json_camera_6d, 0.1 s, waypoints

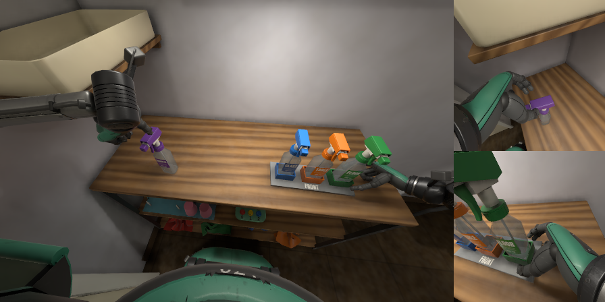R 451 94 552, -72 34 60, 14 -77 62, 72, tips 15 3 124, 23 90 125, 6 91 125, -10 40 66, -22 39 59. L -245 -57 419, 7 21 98, 99 12 -9, 43, tips 15 -18 125, 24 -76 125, 6 -75 125, -10 -40 66, -22 -39 60. Base. Camera 545, -1 -62 -78
{"right": {"position": [0.451, 0.094, 0.552], "rotation": [-0.675, -0.532, -0.511, 0.144, -0.774, 0.617], "gripper": 0.072, "thumb": [0.015, 0.003, 0.124], "index": [0.023, 0.090, 0.125], "middle": [0.006, 0.091, 0.125], "ring": [-0.010, 0.040, 0.066], "little": [-0.022, 0.039, 0.059]}, "left": {"position": [-0.245, -0.057, 0.419], "rotation": [0.137, -0.971, 0.197, 0.988, 0.120, -0.095], "gripper": 0.043, "thumb": [0.015, -0.018, 0.125], "index": [0.024, -0.076, 0.125], "middle": [0.006, -0.075, 0.125], "ring": [-0.010, -0.040, 0.066], "little": [-0.022, -0.039, 0.060]}, "base": [0.000, 0.000, 0.000]}

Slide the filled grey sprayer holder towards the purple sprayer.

{"right": {"position": [0.439, 0.100, 0.561], "rotation": [-0.678, -0.525, -0.514, 0.133, -0.776, 0.616], "gripper": 0.072, "thumb": [0.015, 0.004, 0.124], "index": [0.023, 0.090, 0.125], "middle": [0.006, 0.091, 0.125], "ring": [-0.010, 0.040, 0.066], "little": [-0.021, 0.039, 0.059]}, "left": {"position": [-0.244, -0.057, 0.419], "rotation": [0.144, -0.970, 0.197, 0.987, 0.126, -0.100], "gripper": 0.044, "thumb": [0.015, -0.017, 0.125], "index": [0.024, -0.076, 0.125], "middle": [0.006, -0.075, 0.125], "ring": [-0.010, -0.040, 0.066], "little": [-0.021, -0.039, 0.060]}, "base": [0.000, 0.000, 0.000]}
